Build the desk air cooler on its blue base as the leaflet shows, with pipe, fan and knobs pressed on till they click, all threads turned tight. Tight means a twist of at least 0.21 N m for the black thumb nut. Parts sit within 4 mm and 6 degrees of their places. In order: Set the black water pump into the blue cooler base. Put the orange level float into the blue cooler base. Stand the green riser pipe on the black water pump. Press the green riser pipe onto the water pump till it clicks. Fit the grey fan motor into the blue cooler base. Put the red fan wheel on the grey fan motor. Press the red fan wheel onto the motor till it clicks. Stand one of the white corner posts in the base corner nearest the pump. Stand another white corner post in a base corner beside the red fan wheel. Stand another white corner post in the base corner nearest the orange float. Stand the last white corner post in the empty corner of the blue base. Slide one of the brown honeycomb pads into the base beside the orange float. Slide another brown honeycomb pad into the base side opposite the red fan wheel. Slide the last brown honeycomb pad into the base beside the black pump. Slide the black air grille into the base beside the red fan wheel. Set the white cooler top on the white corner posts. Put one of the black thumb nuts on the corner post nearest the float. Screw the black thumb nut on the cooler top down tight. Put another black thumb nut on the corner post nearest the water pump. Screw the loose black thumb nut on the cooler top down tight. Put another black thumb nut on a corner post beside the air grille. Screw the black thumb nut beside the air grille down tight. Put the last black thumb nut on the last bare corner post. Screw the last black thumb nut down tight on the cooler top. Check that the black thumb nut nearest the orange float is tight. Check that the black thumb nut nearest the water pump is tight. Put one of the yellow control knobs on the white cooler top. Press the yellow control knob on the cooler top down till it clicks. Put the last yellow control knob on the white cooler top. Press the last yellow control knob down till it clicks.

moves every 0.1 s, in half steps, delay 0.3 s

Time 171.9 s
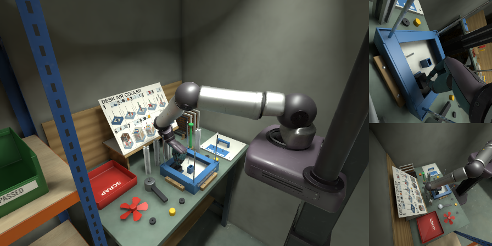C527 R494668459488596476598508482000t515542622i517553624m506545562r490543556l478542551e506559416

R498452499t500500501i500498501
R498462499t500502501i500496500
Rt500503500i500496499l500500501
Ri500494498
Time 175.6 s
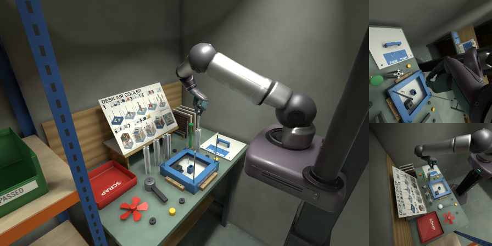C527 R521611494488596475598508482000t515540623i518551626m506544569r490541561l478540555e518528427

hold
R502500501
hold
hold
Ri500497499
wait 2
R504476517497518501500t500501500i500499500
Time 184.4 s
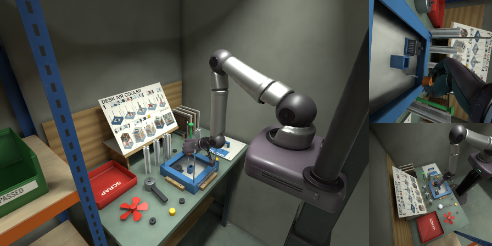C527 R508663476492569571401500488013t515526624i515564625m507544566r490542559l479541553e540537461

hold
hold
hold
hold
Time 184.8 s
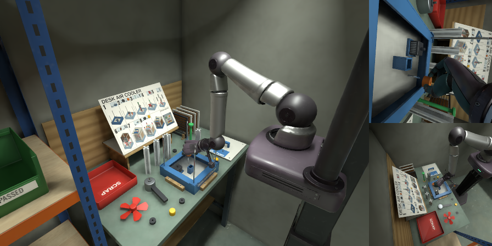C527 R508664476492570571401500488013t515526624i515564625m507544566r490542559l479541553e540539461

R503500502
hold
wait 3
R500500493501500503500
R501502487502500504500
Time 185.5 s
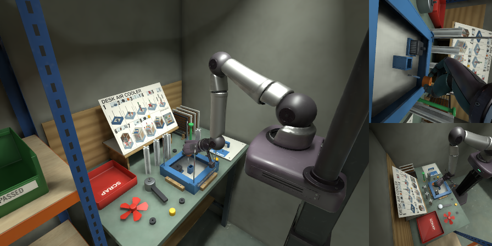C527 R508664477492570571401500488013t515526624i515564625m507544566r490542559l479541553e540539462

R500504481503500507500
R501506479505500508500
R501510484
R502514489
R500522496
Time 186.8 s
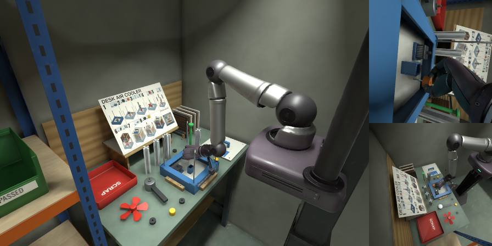C527 R508669473489568573401496488013t515526624i516564625m507544566r490542559l479541553e537547462

R501524498e502526508
R501536498
R503538499
R502534501
R503528499
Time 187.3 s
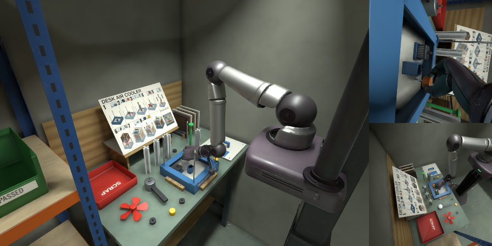C527 R508670473489568573401496488013t515526624i516564625m507544566r490542559l479541553e537549462

R503524499
R503520499
hold
hold
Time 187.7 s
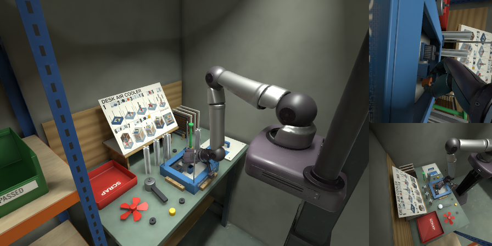C527 R508676473489568573401496488013t515526624i516564625m507544566r490542559l479541553e537555463

hold
hold
Rt500504499i500497499m500500501
Rt500501500i500499500m500500501
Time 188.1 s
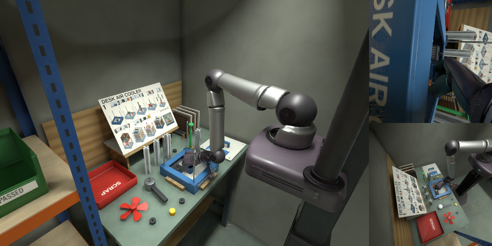C527 R508679473489568573401496488013t515526624i516564625m507544566r490542559l479541553e537557463

Rt500499500i500501500m500500499
Rt500496500i500503500m500500499
Rt500495500i500505500
Rt500489500i500512500m500499503r500500502l500500502
Rt500493500m500500506l500500503
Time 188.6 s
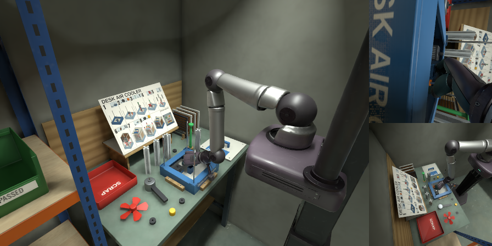C527 R508679473489568573401496488014t515525624i515565626m507544566r490542559l479541553e537557463

Rm499500506
Rm499501505r500500502
Rl500500502
R500496500m500500502r500500502
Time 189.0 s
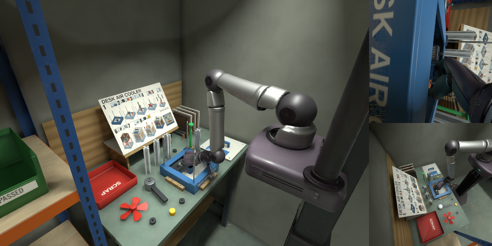C527 R508679473489568573401496488028t515516624i515576626m507543569r490542560l478541555e537557463

R500482500r500500502
R501462498r500500502l500499501
R503438499
R503424499r500499501
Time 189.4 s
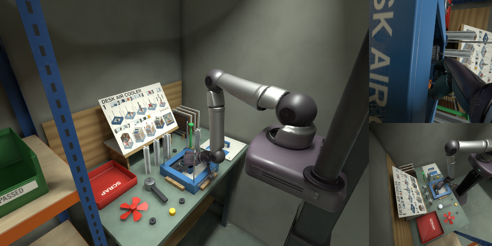C527 R508679473489568573401496488030t515515624i515578625m506544574r490542563l478541557e537557463

R503422499r500499501l501499501
R503430499e514430492
R503452499r500499501e512452496
R503472499
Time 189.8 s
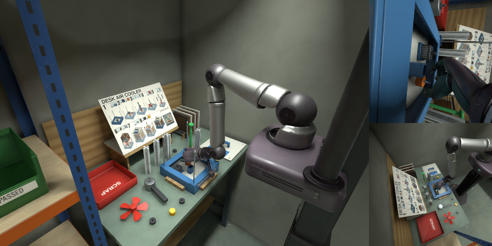C527 R508672473489568573401496488030t515515624i515578625m506543574r490542565l478540558e537550463

hold
hold
hold
hold
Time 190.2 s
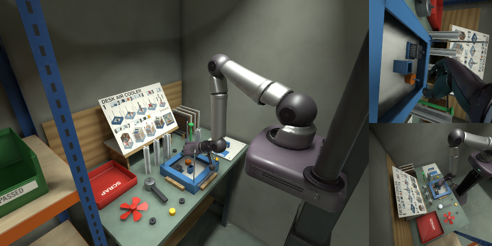C527 R508663473489568573401496488030t515515624i515578625m506543574r490540566l479539559e539541462

Rt500499501i500502501m500500501
Rt500494501i501509501m500501511
Rt500484501i504518501m499513534
Rt500477499i506522499m499544547
Rt500479498i506517498m501557536
Ri505509498m501541515
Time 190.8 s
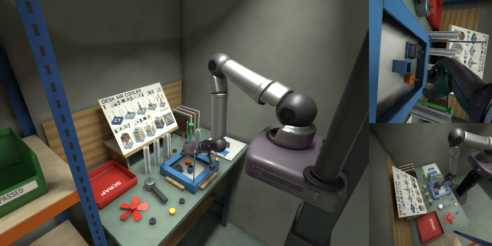C527 R508662473489568573401496488034t515513625i516581626m506543578r490540566l479539559e539541462

Rm501524501
Ri501502499
hold
hold
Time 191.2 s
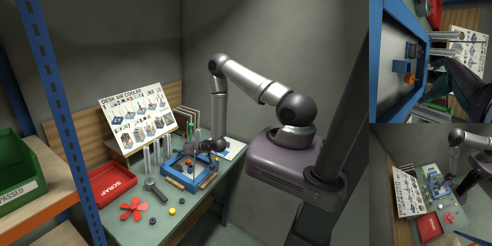C527 R508663473489568573401496488096t515489623i523604625m506596626r490540566l479539559e539541462

Rm500501500
hold
hold
hold
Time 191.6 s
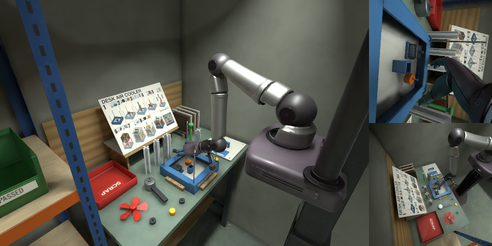C527 R508663473489568573401496488096t515488623i524606624m506606625r490540566l479539559e539541462

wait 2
R497466505496510500500t500506501i500496501m500496500
R493430515488522500500t500517501i500484501m500488500
R486386531477542500500t500516501i500484501m500488500
R485358547467560501500t500513500i500488500m500488500e559326438
R483346565460576504500t500513500i500488500m500488500e568320420
R486346576457584509500t500508500i500489500m500488500
R491360586456586515500t500507500i500495500m500489500
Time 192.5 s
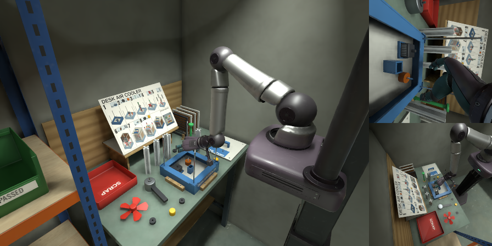C527 R507655475495571571400496497077t515502624i524592625m506596625r490540566l479539559e541531460

R498376595457586520500i500497500m500495500
R504402596459584524500t500501500i500499500m501500500
R507424599463580529500t500505500i500496500m500499500r500500499l500500499e505464454
R513446597468578532500t500501500i500499500r500500501l501500500e513488494
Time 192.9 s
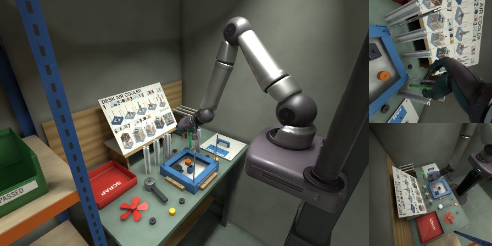C527 R506634486519584552407498537052t515513624i524580625m506581625r490540566l479539559e551506447

R520468601471580536500t500505500i500497500m500495500r500500499l500500499e523506531
R530494601473584540500t500498500i500501500m500499500r500500501l500500501e524524552
R537522596475588544500t500498500
R537546581482580541500
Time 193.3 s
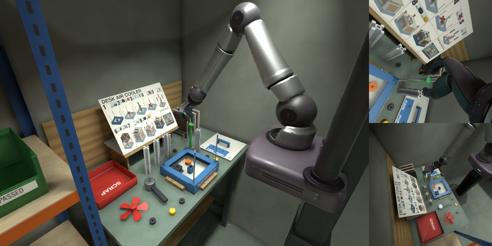C527 R507621500524594524432498573046t515517624i524577625m506579625r490540566l479539559e553498439

R529560560487564532500
R521560539494542522500
R512544519
hold
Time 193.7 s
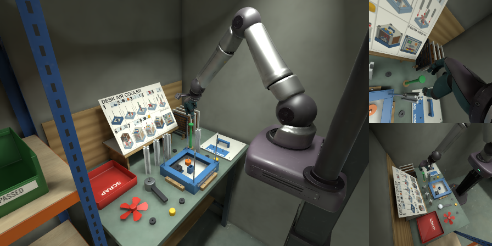C527 R511622514509600504469499595047t515516624i524578625m506578625r490540566l478539560e556502447

hold
hold
R502498497500502500500
hold
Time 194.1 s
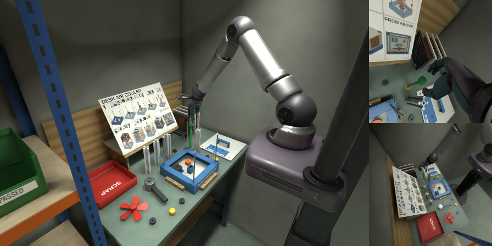C527 R513630519500600500487500599048t515516624i524578625m506578625r490540566l478539560e554507451

R501498498
hold
hold
R499520502
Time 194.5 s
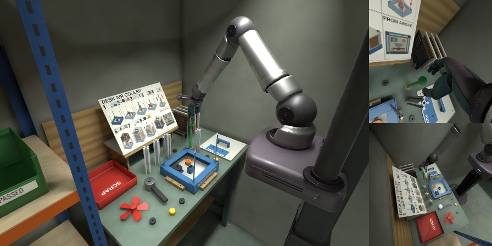C527 R513630519500600500488500599048t515516624i524578625m506578625r490540566l478539560e553508451

R495540504
R493554503
R496550502
R498534499
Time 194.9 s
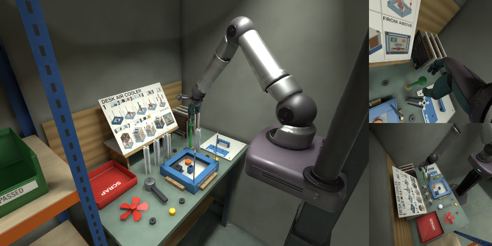C527 R513631519500600500488500599048t515516624i524578625m506578625r490540566l478539560e553508451

R501518498
hold
hold
hold
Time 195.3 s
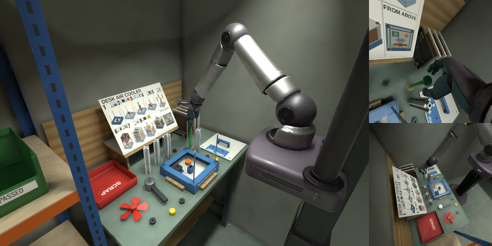C527 R512638519500600500488500599048t515516624i524578625m506578625r490540566l478539560e549513453

hold
Rt500505500i500495500m500495500
hold
Rt500505500i500495500m500495500
Rt500504500i500495500m500495500
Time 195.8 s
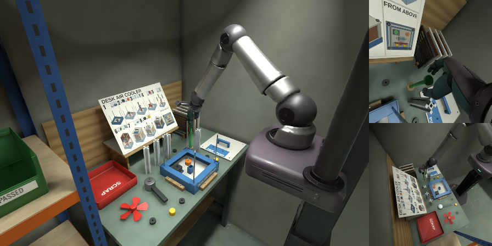C527 R512639519500600500488500599047t515516624i524578625m506578625r490540566l478539560e548514453

Rt500504500i500495500m500495500
Rt500504500i500495500m500495500
Rt500504500i500495500m500495500
Rt500504500i500495500m500495500
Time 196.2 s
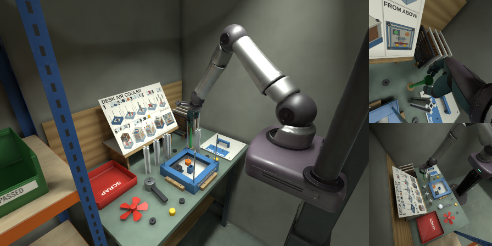C527 R512639519500600500488500599034t515522624i524571625m506571625r490540566l478539560e548514453

Rt500499500i500495500m500498500
Rt500505499i500498499m500498499r500500499
Rt501513497i499496499m500496498r500500497l500500498
Rt502521494i499494498m500493497l501500497
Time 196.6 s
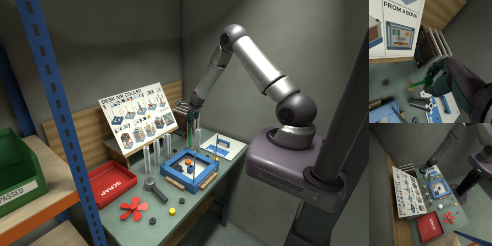C527 R512639519500600500488500599027t515524625i524565626m506566626r490540566l478539560e548514453

R503482499t502521494i499491497m500491496r500500497
R503452499i499489497m500490496r500500497l501501497
R500416496r500500497
R498388492i498490497r500500497l501500498
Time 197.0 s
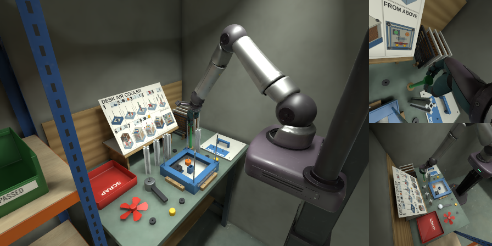C527 R512639519500600500488500599024t515527624i524565625m506566625r490540564l479539558e548514453

R486376470500502500500r500500497l500500498
R468374438500506500500
R448386402500510500500r500501497l500500498e516430425
R436406371500514500500
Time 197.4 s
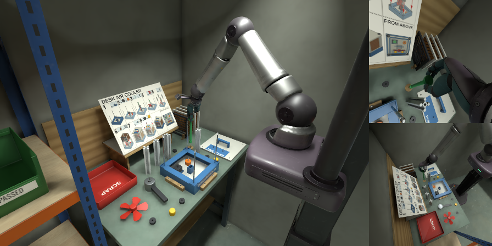C527 R511628519500600500488500599024t515527624i524564625m507566625r490540560l479540555e553508451

R434430351501516498500l500501498
R440454338500518500500
R452480330498520499500r499501499
R462504326498522499500
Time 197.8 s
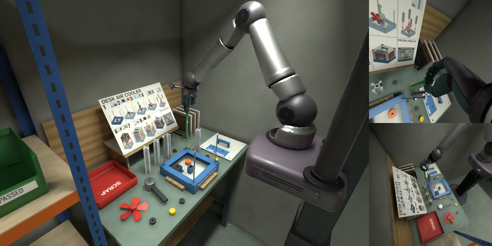C527 R504611505499600500493500600024t515527624i524564625m507566625r490541557l479540552e558497442

R474532329498522499500
R479558339500522500500r500502499l500501499
R489580369500518500500
R495590410500514500500
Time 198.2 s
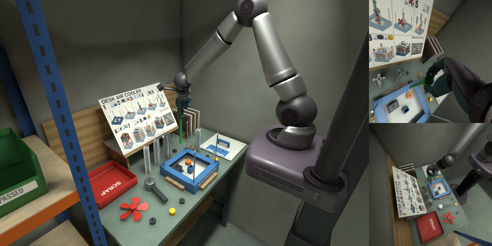C527 R496608480500600500504500600024t515527624i524564625m507566625r490542556l478541551e555492430

R501578449
hold
R504524493
R504508498
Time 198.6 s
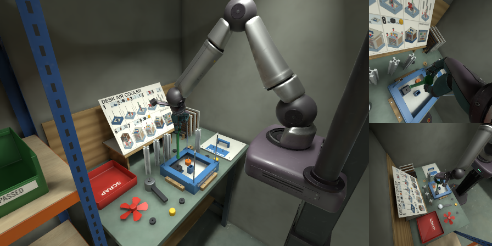C527 R493619461500600501513499599024t515527624i524564625m507566625r490543556l478542550e545495425

hold
hold
hold
R503504502
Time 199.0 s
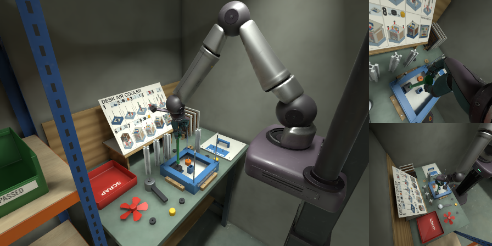C527 R494624459500600500514500599024t515527624i524564625m507566625r490543556l478542550e541498425

R503508502499500502500e493504496
R505512503
R503512502
R504514500
R503518499
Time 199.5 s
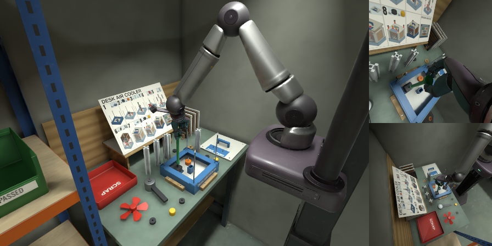C527 R494625459500600500514500599024t515527624i524564625m507566625r490543556l478542550e540499425

R503514499
hold
hold
hold
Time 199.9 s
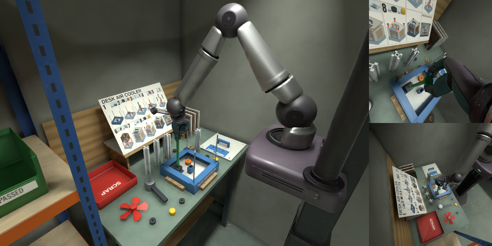C527 R494627459499600500515500599024t515527624i524564625m507566625r490543556l478542550e539500425

R503500499
R504494500
R504492500
R504490500
R503492499502500501500
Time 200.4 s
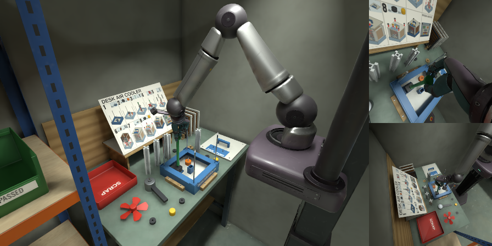C527 R493627459499600500514500599023t515526624i524564625m507565625r490543556l478542550e538500425

hold
hold
hold
hold
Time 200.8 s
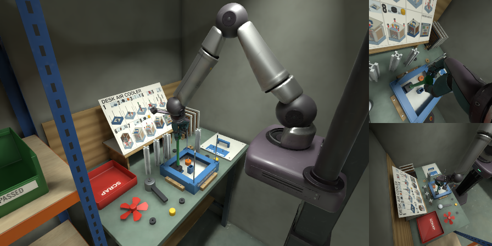C527 R494626459499600500514500599024t515526624i524564625m507565625r490543556l478542550e539499425

R503498502499500502500
hold
R503500502498500503500
R503502502
R503508502
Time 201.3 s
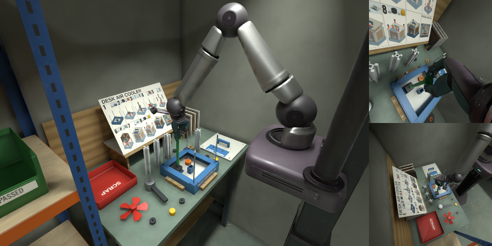C527 R493626459499600500514500599024t515526624i524564625m507565625r490543556l478542550e539499424

R503514502
R504514500
R503510499
hold
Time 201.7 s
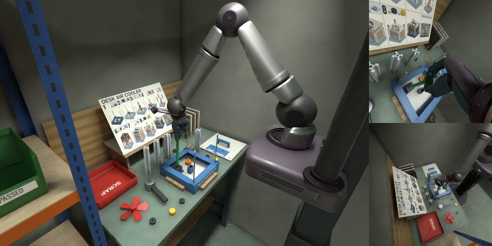C527 R493626459498600500514501599024t515526624i524564625m507565625r490543556l478542550e539499425

hold
hold
hold
R502504501
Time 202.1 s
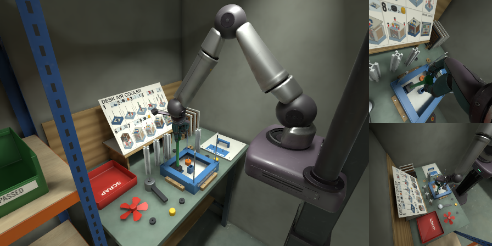C527 R493628459498600499514501599024t515526624i524564625m507565625r490543556l478542550e538500425

R502510501
R502510501
hold
hold
hold
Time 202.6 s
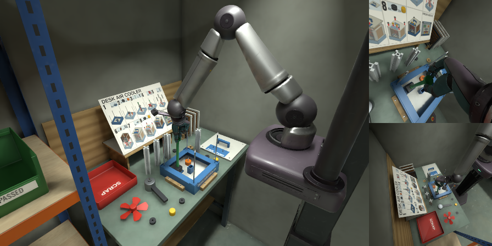C527 R493629459498600499515501599024t515526624i524564625m507565625r490543556l478542550e538501425

hold
hold
hold
R504500500
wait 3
Rt501510498i499495499m499495499
Rt499500500i500499500m500499500
Rt500498500i500502500m500502500
Rt500496500i500504500m501504500
Rt500493500i500510500m500509500r500499502l500499501
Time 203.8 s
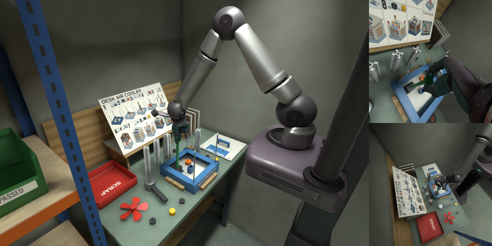C527 R493630459498600499514501599024t515526624i524564625m506566625r490543556l478542550e537502425

Ri500509500m500508500r500496504l501498505
Rt500497500r500499505l500499504
Rm500501500r500499503l501498504
R503488495503500499500r500501504l501499504
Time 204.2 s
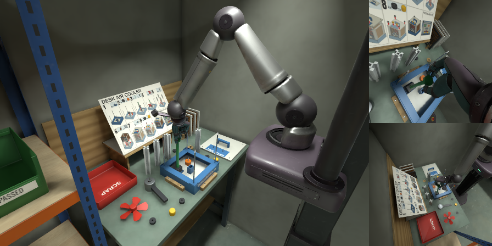C527 R493630459498600499515501599034t515521624i524570626m507570625r490543556l478542551e537502425

R502468485507500497500l501499504
R500462469512500496500r500501503
R496470453520500494500r500500502
R497486451522500495500l500500501
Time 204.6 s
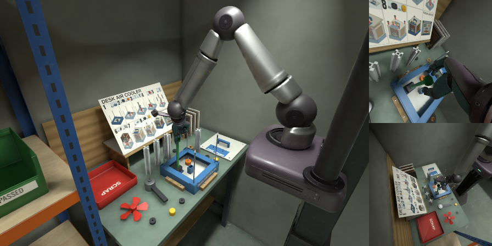C527 R493630459498600500515501599042t515518624i524576625m507575625r490541561l479539556e537502425

R497496463r500499501
R500498481511500497500r500499501
hold
hold
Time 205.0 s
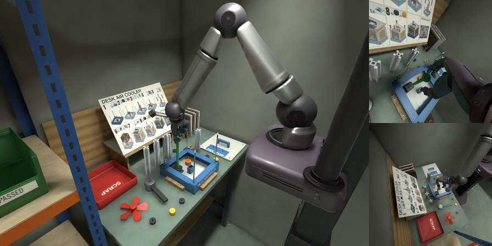C527 R493625454500600508514492599042t515518624i524576625m507575625r490541565l479539559e536500420

hold
hold
R504510500
R504522500
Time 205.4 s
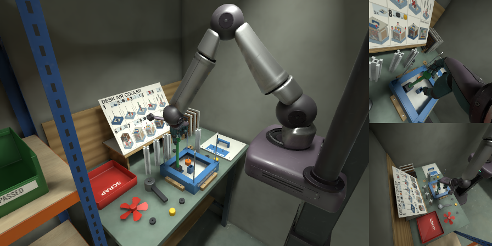C527 R493625452502599513514487598042t515518624i524576625m507575625r490540566l478539559e534501418

R504526500
R504524500
R504520500
R506524499497500501500
R506528499i500499500
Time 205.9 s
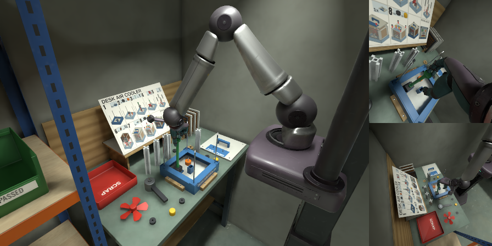C527 R493628452502599513514487598042t515518624i524576625m507575625r490540566l478539559e533502418

R506534499
R506538499m499500502
R507540497i499499501
R507542497
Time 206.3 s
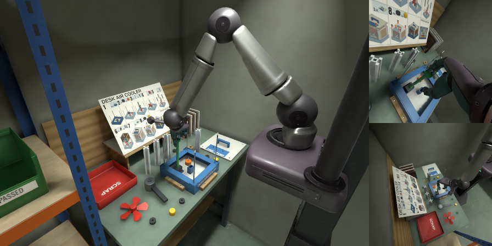C527 R493628452501599514514486598042t515518624i524576625m507575624r490540566l478539559e531503418

Rm500501503
hold
Rm500501504
Ri500498502m500502504
